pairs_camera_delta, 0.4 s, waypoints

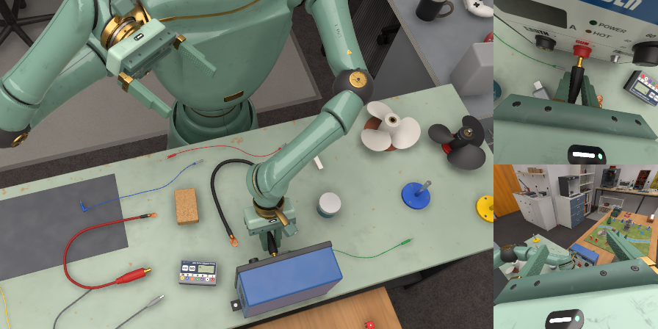R -96 -122 736, 77 64 -2, -53 63 -57, 110. L 58 190 1100, 7 75 66, -96 23 -16, 21. Camera 1129, 5 -44 -90

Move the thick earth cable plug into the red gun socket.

R: position x=+0 y=+0 z=+0 rotation rx=-0.1 ry=+0.0 rz=+0.0 | L: position x=+3 y=+10 z=-5 rotation rx=+0.0 ry=-0.1 rz=-0.1 grip=-21
